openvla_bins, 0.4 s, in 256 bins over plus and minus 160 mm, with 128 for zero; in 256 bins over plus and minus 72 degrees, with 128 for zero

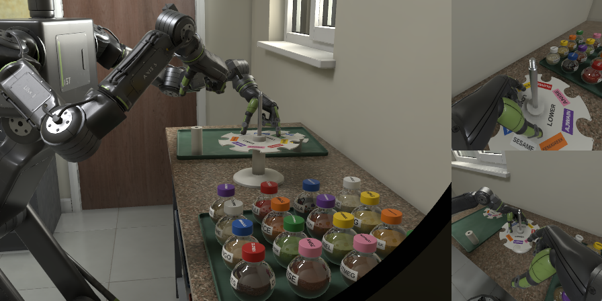R -55 -147 1150, -23 63 74, 92 -11 38, 59, tips 15 -4 125, 15 97 125, 6 44 74, -10 40 66, -21 39 59. L 103 -55 1371, -13 97 -21, -96 -7 26, 60, tips 15 5 125, 15 -98 126, 6 -43 74, -10 -41 63, -22 -40 57. Base. Camera 489, 0 -96 -29

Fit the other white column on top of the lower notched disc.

128 128 128 128 128 128 158 128 128 128 128 128 128 128 128 128 128 128 128 128 128 128 107 102 172 128 144 133 158 128 128 128 128 128 128 128 128 128 128 129 129 128 129 129 128 128 128
